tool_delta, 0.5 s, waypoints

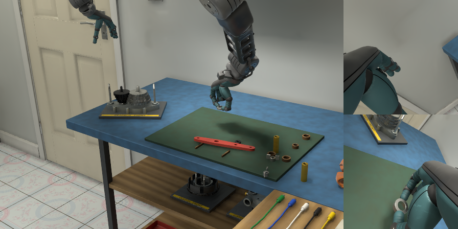R 138 585 1448, 0 100 -1, -46 1 89, 11, tips 18 27 107, 18 62 108, 6 45 63, -10 42 56. L -322 461 2059, 0 100 1, -70 1 -72, 96, tips 15 12 123, 21 -106 124, 4 -106 125, -13 -107 122. Base. Camera 1473, -2 38 92, 100 5 0

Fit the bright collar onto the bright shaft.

R579675453499500535489t500502498i501494498m500500500r500499500 L500500500 B500500500
